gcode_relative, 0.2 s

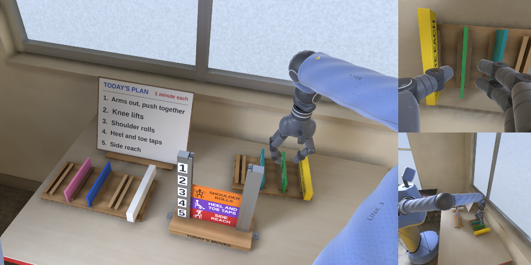R 865 -383 119, -1 0 -100, -6 100 0, 36, tips 0 -30 177, 15 29 178, -15 28 178. Camera 20 -217 900, 75 13 -65, 20 -98 5

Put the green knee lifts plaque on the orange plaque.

G91 G1 X4.4 Y0.0 Z-8.2 A0.0 B0.0 C0.0 S31.2
M100 (thumb) 0.0 4.1 0.0
M100 (index) 0.0 -5.1 0.1
M100 (middle) 0.0 -5.3 -0.1
